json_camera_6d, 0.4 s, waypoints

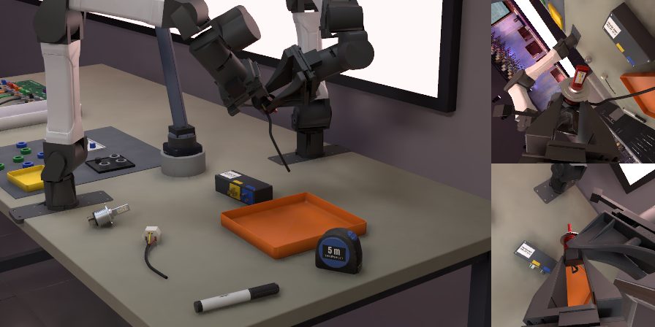R 24 -131 1600, 56 58 58, 81 -53 -25, 31. L 41 -125 1620, -91 40 -14, 42 82 -39, 29. Camera 1441, -2 -95 -32
{"right": {"position": [0.024, -0.131, 1.600], "rotation": [-0.160, -0.615, 0.772, 0.810, -0.529, -0.254], "gripper": 0.031}, "left": {"position": [0.041, -0.125, 1.620], "rotation": [0.041, 0.407, 0.913, 0.419, 0.822, -0.385], "gripper": 0.029}}

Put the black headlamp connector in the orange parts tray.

{"right": {"position": [0.026, -0.135, 1.524], "rotation": [0.006, -0.509, 0.861, 0.736, -0.580, -0.348], "gripper": 0.021}, "left": {"position": [0.052, -0.095, 1.694], "rotation": [0.081, 0.001, 0.997, 0.538, 0.842, -0.045], "gripper": 0.019}}
